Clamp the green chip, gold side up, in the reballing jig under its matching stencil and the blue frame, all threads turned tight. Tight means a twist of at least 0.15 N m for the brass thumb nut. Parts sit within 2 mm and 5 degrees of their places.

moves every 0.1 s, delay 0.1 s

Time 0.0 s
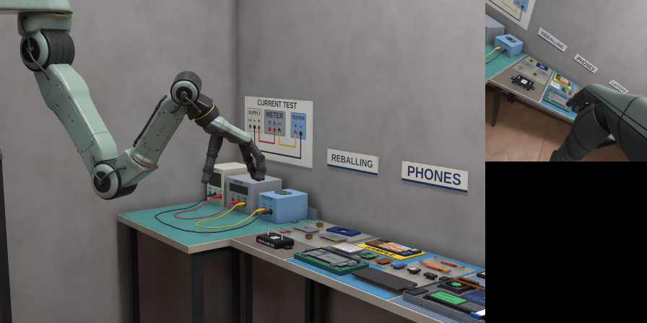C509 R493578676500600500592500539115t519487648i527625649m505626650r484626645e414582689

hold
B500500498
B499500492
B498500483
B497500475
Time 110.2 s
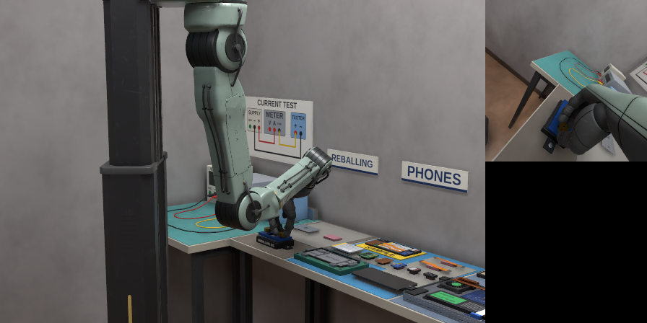C509 R529634747499600502438498579015t519537648i531572650m508571649r486548574e498597662

R500500499500503500500
R500500499500518500500i498489496r500501497
R500500500499534501500
R500500499499539500500t504520494i498488496m499491496r500501497
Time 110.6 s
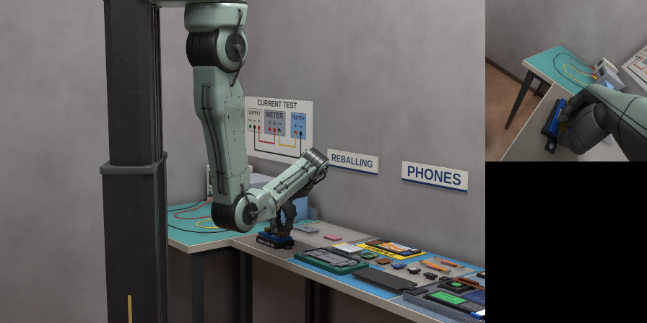C509 R529634747498600501454498589015t517537648i531571650m508572649r486549570e495597660

R500500500500537500500t506520494i498490497
R500500500500535500500t508519494i497490497m500489496r500502499
R501500500500532500500m500490496r500502499
R501500500500530500500t508516495i497492497
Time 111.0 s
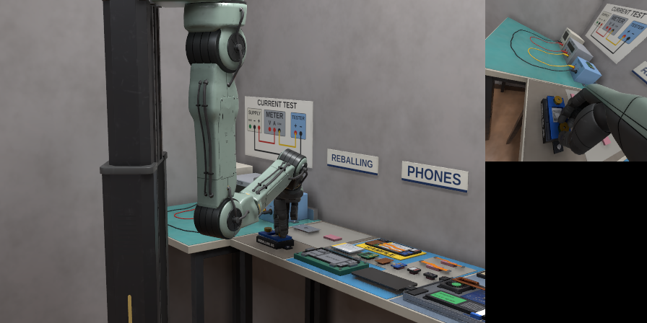C509 R529634746498600501508499600013t516539648i531569650m508572650r486551568e486599648

R501500500500530500500t508517495i498491496
R501500500500530500500t508519494i498490496m500489495
R501500500500529500500t508521493i497489496m500488495
R501500500499529500500t509524492i497488496m499486494
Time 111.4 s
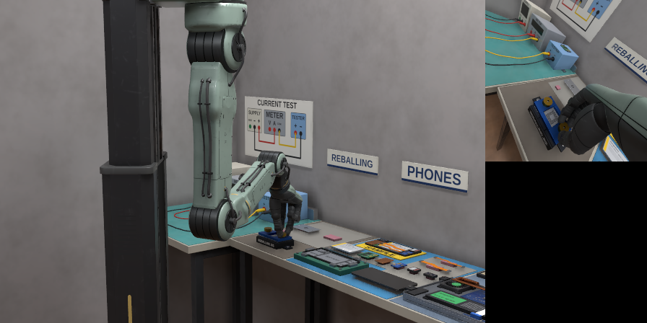C509 R529634747498600502551499586013t516539648i532569649m508572650r486552567e482598643

R501500500499530500500i497488495
R502500499499530500500
R502500499499531501500
R501500499499534501500t512525492
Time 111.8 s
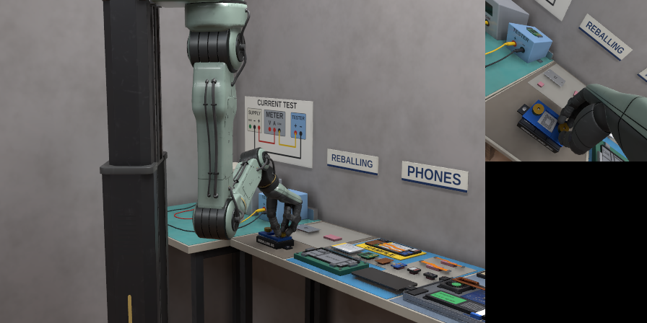C509 R529633747498600502583500555012t515539648i532568649m508572650r486552567e484599644

R501501498499536500500
R501502498498540501500
R501503498498542502500t514524491i497492497m500486493
R500506499498529501500t504517494i498493498m500488495
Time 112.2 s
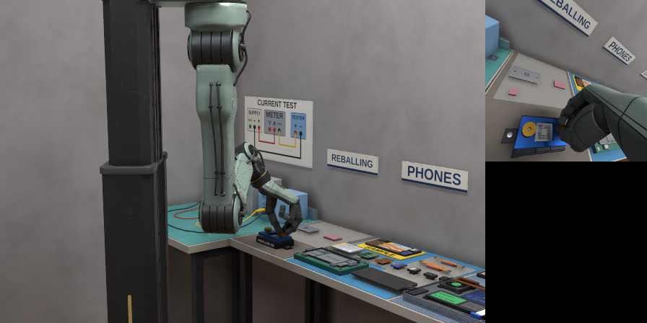C509 R530632747499600503600501501003t517546646i530564647m508571649r486552567e487598656

R499506499498512501500i498493498r500499501
R499506498498503501500t506518493i498493498
R499506498t507519493m499487494
hold
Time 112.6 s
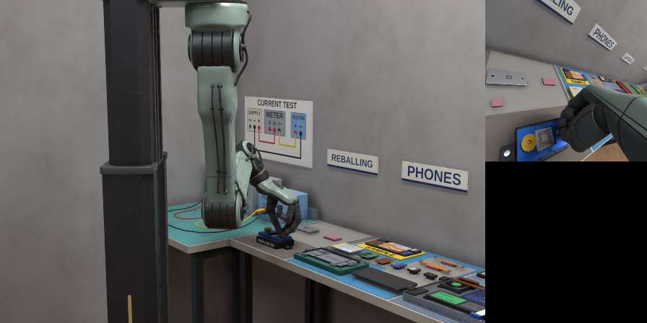C509 R530632747500600503599501483002t515546646i530562648m508570650r486551568e488597664

hold
Rt507517493m499488494
Rt506508498i500502500m499495497r500499504
Rt505494501i501512501m500505499r500499506
Rt505487502i501515502m500509500r500499506
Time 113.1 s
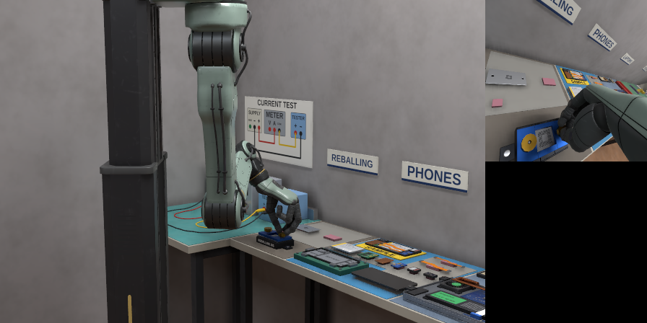C509 R530632747500600503599501483002t515546646i530563648m508571650r486551569e488597664

Rt504484503i501516502m500510501r500499507
Rt504482504m500505501r500499506
Rt504481504i500503500r500499504
Rt505480504
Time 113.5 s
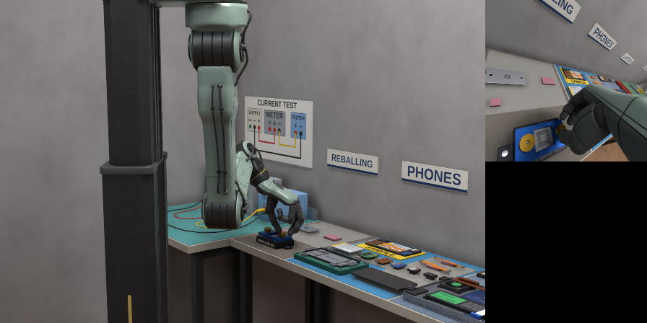C509 R530632746500600503599501483019t517543646i531580650m508580650r486549578e488597664

Rt505480504i500499500
Rt500498501
Rt498507499
Rt498509499
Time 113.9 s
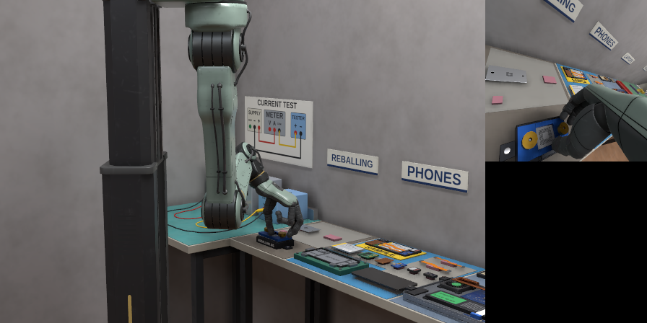C509 R530634747499600502599501483038t522523650i531580650m508580650r486549580e488597664

hold
hold
Rt499501500
R500497500
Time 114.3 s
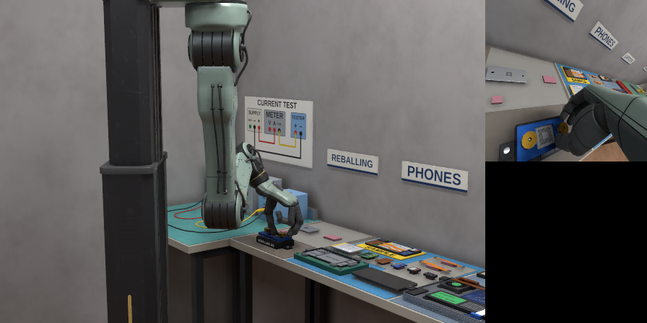C509 R530633747499600502599501483029t520532649i531580650m508580650r486549580e488597664

R500491500
R498488502500497500500
R493491509500490500500
R488495518500484500500
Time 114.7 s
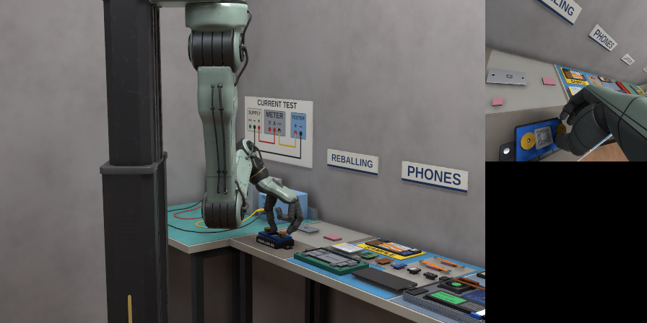C509 R529630747499600502599502485029t519532649i531580650m508580650r486549580e488597665

R482497526500482500500
R479499529501482500500
R483502524501482500500
R489503516501479501500
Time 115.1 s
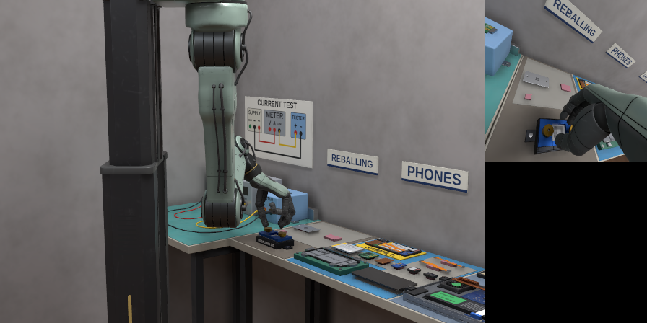C509 R522629757499600501599501511029t519532649i531580650m508580650r486549580e487597667

R495502507501472501500
R500500500501466500500
R501500498502465499500
R501500499502467500500
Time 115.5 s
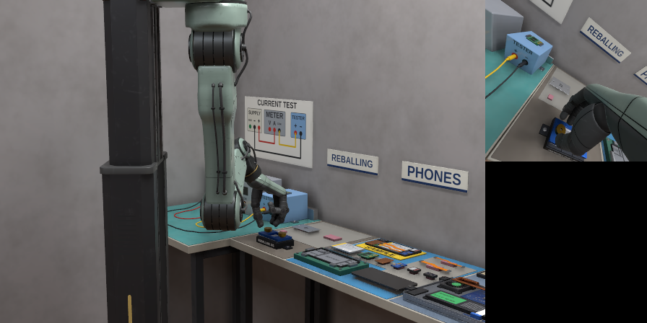C509 R519630761498600500586502551029t519532649i531580650m508580650r486549580e487598660

R501500499502468500500
R501500500502469500500
R500500499501470500500
R500499499501471500500
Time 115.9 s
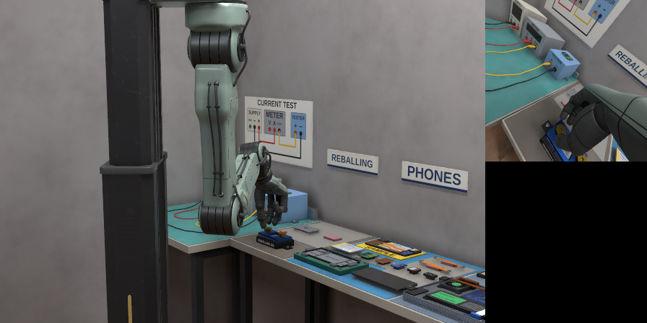C509 R519630761498600501551500586029t519532649i531580650m508580650r486549580e487598653

R501500500501470500500
R501500500501470500500
R501500500501469500500
R500500499501468499500
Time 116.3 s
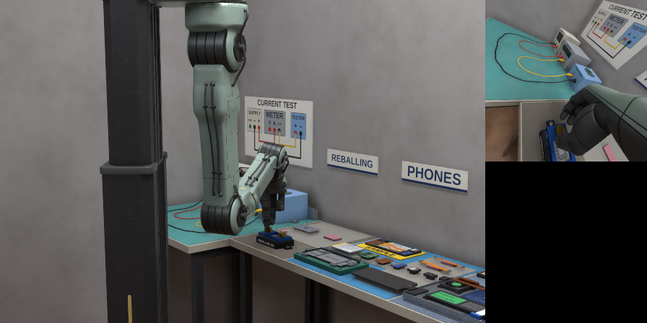C509 R519629761498600501507499600029t519532649i531580650m508580650r486549580e489598655

R500500499501467499500
R500501500500464500500
R501501500500461500500
R501502500500468500500
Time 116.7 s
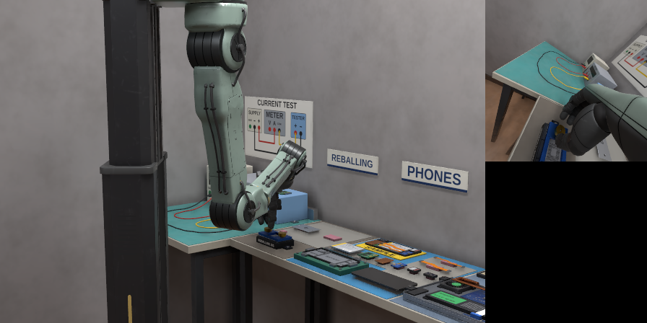C509 R519630761498600502456497590029t519532649i531580650m508580650r486549580e495597664

R500505500499484500500
R500507499499496500500
R500506499
R500505500
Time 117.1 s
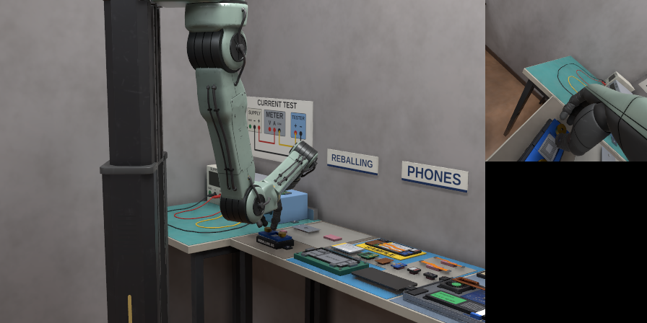C509 R519632761498600502431497573029t519532649i531580650m508580650r486549580e500595671

hold
R500502500
hold
hold
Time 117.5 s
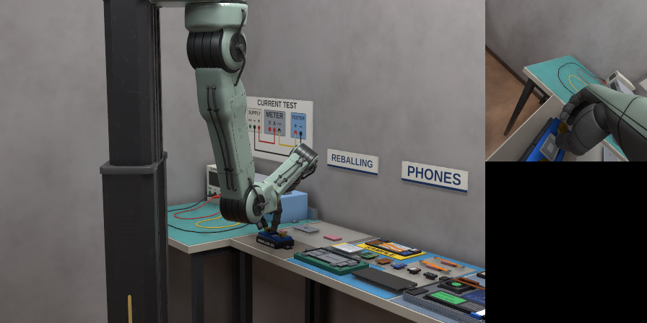C509 R519633761498600501432497573029t519532649i531580650m508580650r486549580e500595671

R500499500
hold
hold
hold
hold
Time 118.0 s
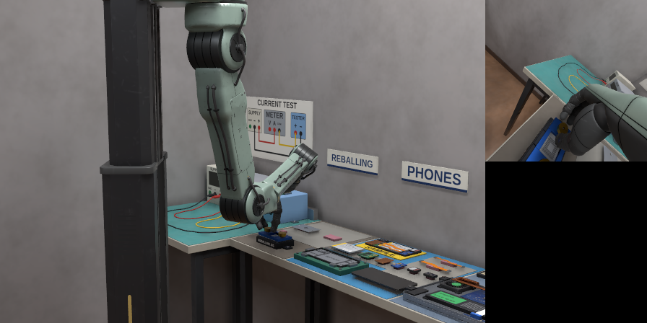C509 R519633761498600501432498573029t519532649i531580650m508580650r486549580e500595671

R501501499t500503500i500499500m500498500
Rt500506500i500496500m500495500
Rt500506500m500495500
Rt500506500i500496500m500495500
Rt500501499i500496500m500495500
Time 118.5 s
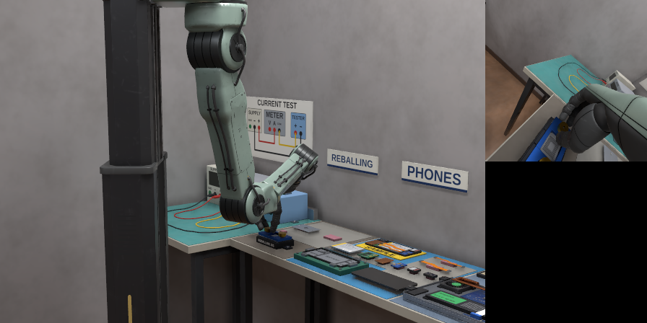C509 R519633761498600501432497573020t519537649i531577650m508576650r486549580e500595671

Rt500500499i500496500m500498500
Ri500496500m500500499
Rt500502500i499500500m500498499
Rt501513497i499497499m500493498r500500498
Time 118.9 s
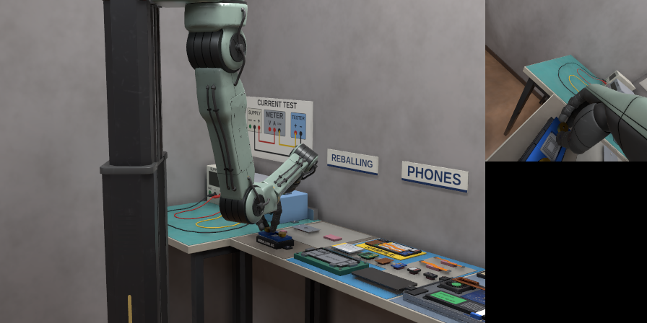C509 R519633761498600501432497573018t519536649i531573650m508574650r486549580e500595671

Rt502521494i499493497m500490496r500500496
Ri499491497m499490496
Rt502520494m499489496r500500496
Rr500500497
Rm500490496r500500497
